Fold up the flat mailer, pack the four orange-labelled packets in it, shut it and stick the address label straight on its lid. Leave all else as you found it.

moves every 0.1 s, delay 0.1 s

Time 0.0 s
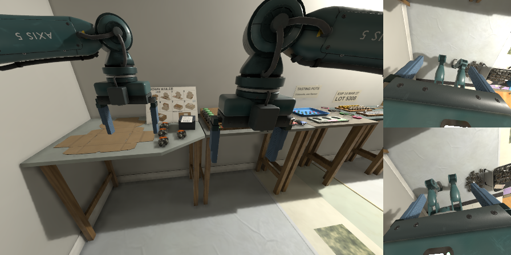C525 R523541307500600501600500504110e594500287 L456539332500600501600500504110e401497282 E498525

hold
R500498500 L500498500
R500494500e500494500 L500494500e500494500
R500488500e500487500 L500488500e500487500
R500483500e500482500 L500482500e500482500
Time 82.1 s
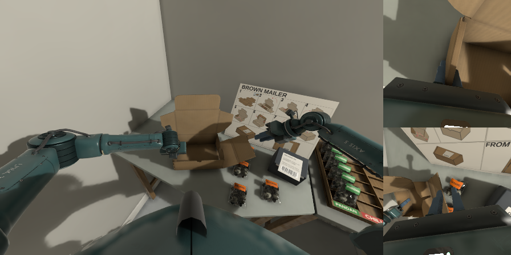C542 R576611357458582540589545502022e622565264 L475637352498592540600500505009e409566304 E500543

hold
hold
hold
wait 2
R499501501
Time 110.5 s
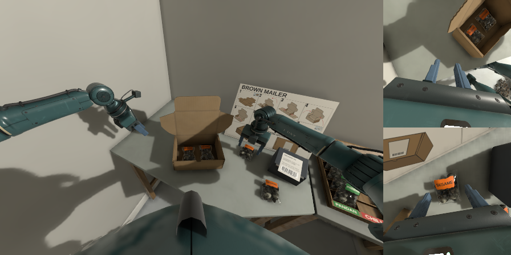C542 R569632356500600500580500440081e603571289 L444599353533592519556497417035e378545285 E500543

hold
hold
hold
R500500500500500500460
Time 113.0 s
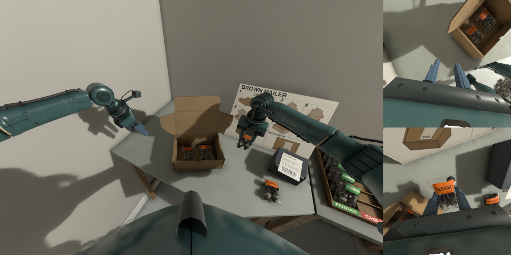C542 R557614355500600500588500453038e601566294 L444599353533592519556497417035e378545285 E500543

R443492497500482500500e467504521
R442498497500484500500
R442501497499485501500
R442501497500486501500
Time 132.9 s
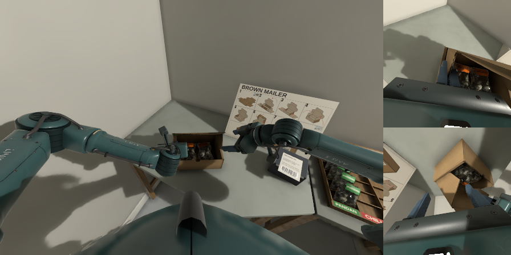C542 R535599344453572551443520420086e620562271 L477611348496557582600497507002e409554308 E500543

R501502504517472498500
R499504504518474499500
R498504504518476501500
R496504504519477501500
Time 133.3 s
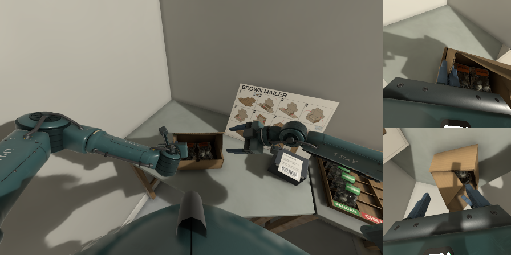C542 R535600345435561545479543412086e623559267 L477611348496557582600497507002e409554308 E500543

R495505504519477501500e495517499
R495504503516481501500e493522498
R497502501
hold
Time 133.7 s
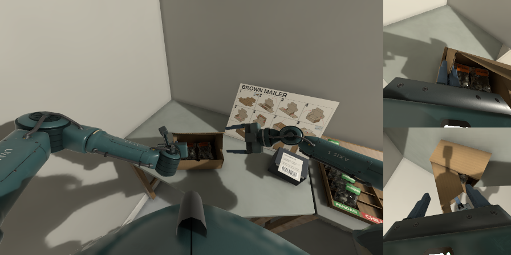C542 R534602347422550538502563422086e621566266 L477611348496557582600497507002e409554307 E500543

R499500500501499500500
hold
R500501500500500500500
R495503502
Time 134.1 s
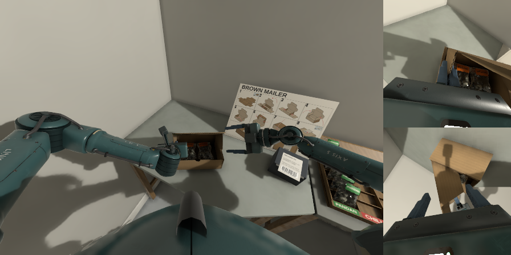C542 R534602347421549538503564423086e621567266 L477611348496557582600497507002e409554308 E500543

R485510506501500500500
R477515509503500500500
R475516511504501500500
R479512508
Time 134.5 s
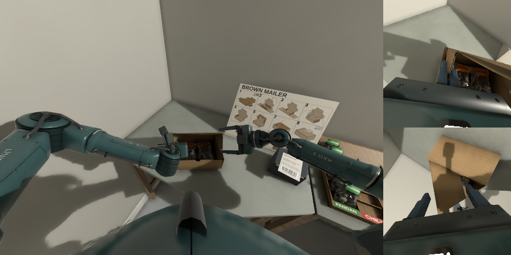C542 R526607350422548539503566425086e618570269 L477611348496557582600497507002e409554308 E500543

R490506504501500500500
hold
hold
hold
R500500501500500500494
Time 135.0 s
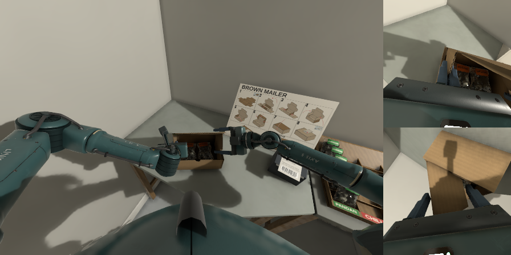C542 R522609351422548540503567426086e614574273 L477611348496557582600497507002e409554308 E500543

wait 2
R500500500
R500500500500500500494
R500500500500500500494
R500500500500500500494
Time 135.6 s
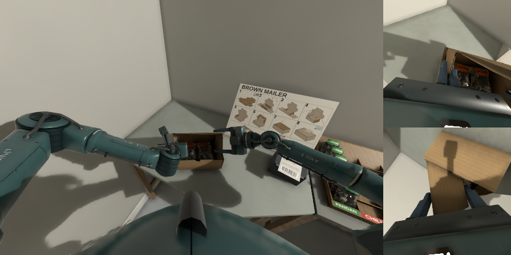C542 R522609351422547540503567426077e614574273 L477611348496557582600497507002e409554308 E500543

R500500500500500500494
R500500500500500500494
hold
hold
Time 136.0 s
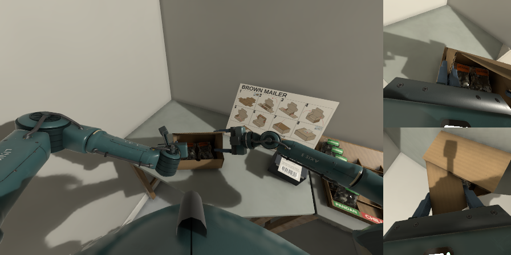C542 R522609351422547540503567426070e614574273 L477611348496557582600497507002e409554308 E500543

R500500500500500500494
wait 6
L499500496499500500540
L498497490499500500540e500497500
L496489479500501501540e496493500
L492480472500503502540e490491497
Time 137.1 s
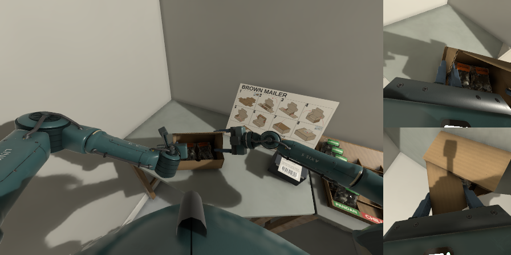C542 R522609351421547540503567426070e614574272 L477611346496557582600498507012e409553307 E500543

L484472475495507505533e478478492
L476466483490512508500e462461484
Re500500500 L468461490484517512500e451449471
L465459493480520514500e449447460
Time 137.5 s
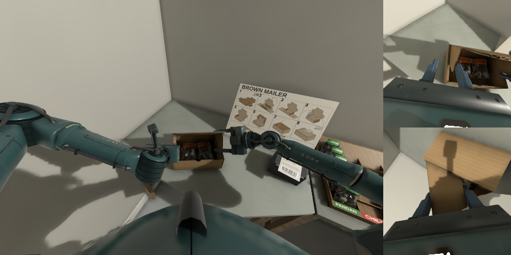C542 R522609351421548540503567426070e614574273 L470599336500563578600505496048e399543304 E500543

L471462495479522514500e460454460
L480468498480524513500
L494476505483527513500
L506483510486529512500
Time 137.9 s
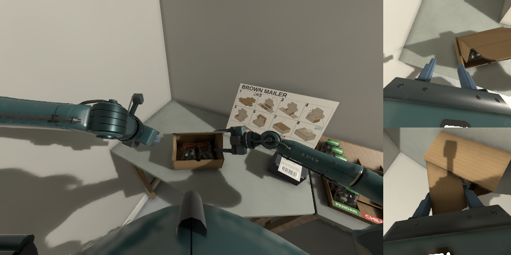C542 R522609351421547540503567426070e614574273 L458584334506584554590519461054e382524288 E500543

L515487515488531512500
L519490519489532512500
L522491520489532512500
L523494518489531512500e537491526
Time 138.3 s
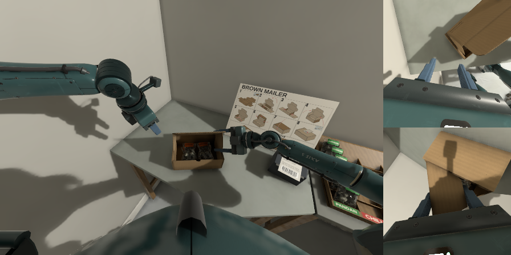C542 R522609351422548540503567426070e614574273 L462577340509594533559521422054e388518293 E500543

L526495516489531511500e542493526
L529497513490529511500e546497525
L538500508493521508500e548498522
L547503502496511504500
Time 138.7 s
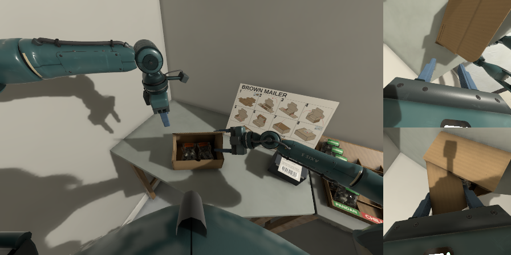C542 R522609351422548540503567426070e614574273 L474575347503599513515512402054e406516304 E500543

L554507496499504502500
L552510492
L533507494
L511502498500500499500
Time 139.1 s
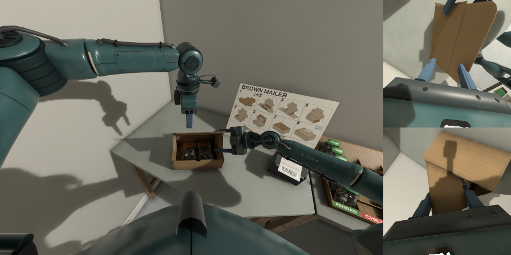C542 R522609351422548540503567426070e614574273 L496578346499600508504509400054e427517311 E500543

hold
hold
hold
hold
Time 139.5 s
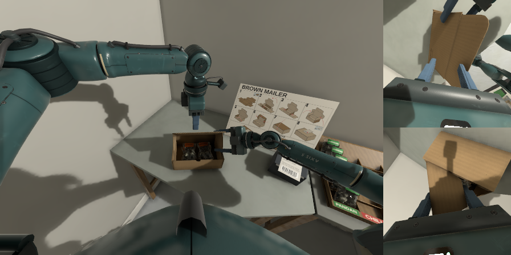C542 R523609351422548540503567426070e614574273 L499578346500600508504508400054e430518312 E500543

L501508489e498498499
L502517479
L501524479
L501527485502500501500
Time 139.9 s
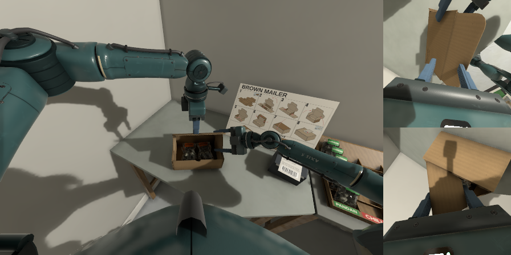C542 R522609351421547540503567426070e614574273 L499582341500600509504509400053e429517312 E500543

L500527493514499502500
L499523500524500501500
L499522509518501500500
L499523516504500500500
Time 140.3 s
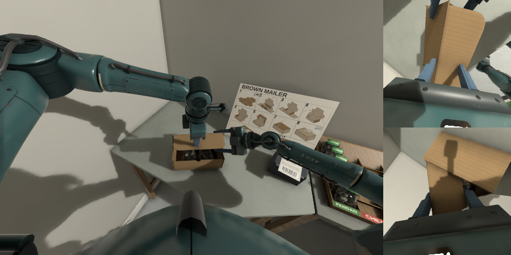C542 R522609351422547540503568427070e614574273 L499592338499596528504528404054e428518312 E500543

L499523520487500500500
L499519519476500500500e509524506
L499514512481500499500
hold
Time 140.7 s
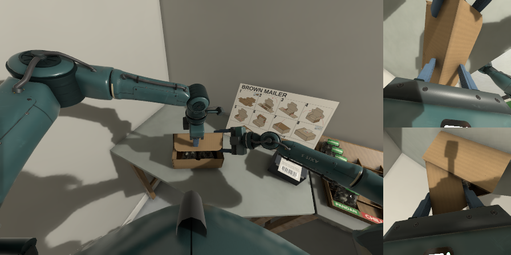C542 R523609352422547541502568426070e614574273 L499600345499599515504515401055e431525314 E500543

hold
L499505500
hold
L499505501501500500496
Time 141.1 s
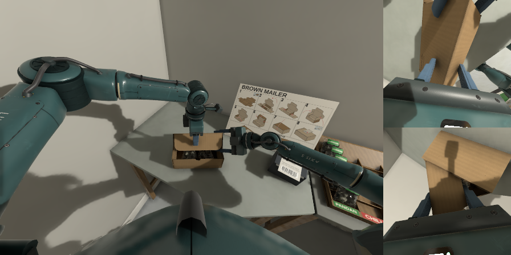C542 R523609352422547541502568426070e614574272 L499601346500600509504509401055e431527314 E500543

L500505501503500500500
L500505502505500500500
L500504502506500500496
L499504502506500500500
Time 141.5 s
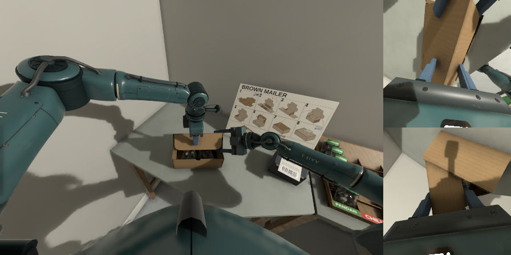C542 R523609352422547541502568426070e614574272 L499601346500599514504514401052e431526314 E500543

L499503502506500501496
L500503502505500501500
L500503501502500500496
hold
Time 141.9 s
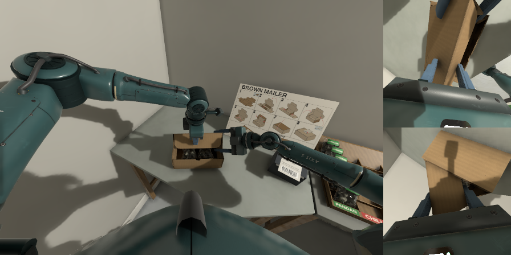C542 R523609352422547541502568426070e614574272 L499601347499597524504524403046e431525314 E500543

L500502500500500500496
hold
L500503500499500500496
R499500500500500499514
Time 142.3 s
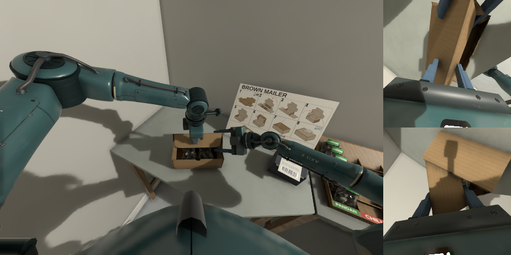C542 R523609351422547541502567426070e614574272 L499601347499597525504525403043e431525314 E500543

hold
hold
R501501500 L500502500499500500497
R504499499
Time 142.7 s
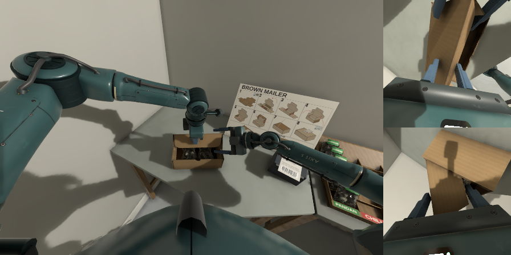C542 R522609351422548541503567426084e614574273 L499602347499597525504525403040e431525314 E500543

R517490492499500500500
R530482486
R531482485
R523486488499499500500 L500503500501500500500
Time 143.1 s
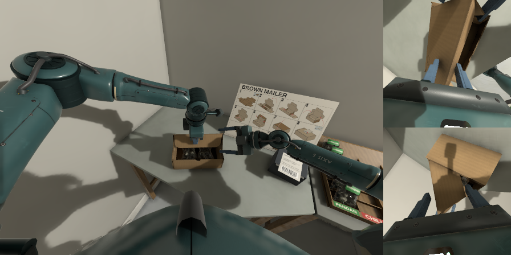C542 R529605348422548540503567426084e619569268 L499602347499597524504524403040e431525314 E500543

R512492494 L500510495509499501500
L499517491518499501500
L499521489522500501500
L499522490523500501500
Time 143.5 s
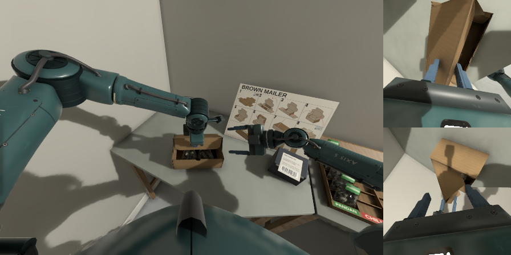C542 R536601345422548539503566425084e623565263 L499605345498592538504538408039e432524314 E500543

L499523492523500502500
L499522494521500501500e527515502
L500513497513500500500e517511501
hold
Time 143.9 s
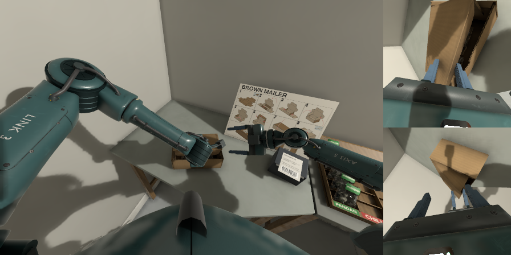C542 R535601345422548539503566425084e623565263 L499614341497574567503567426039e441529315 E500543

L500501500
hold
hold
hold
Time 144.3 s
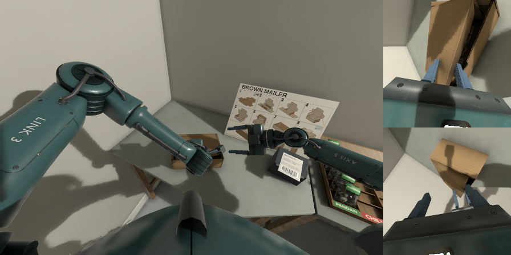C542 R536600345422548539503566425084e623565263 L499615341497571570503570429039e442530315 E500543

hold
R501501501
hold
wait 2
R518489511512508498500 L500501497485499500531
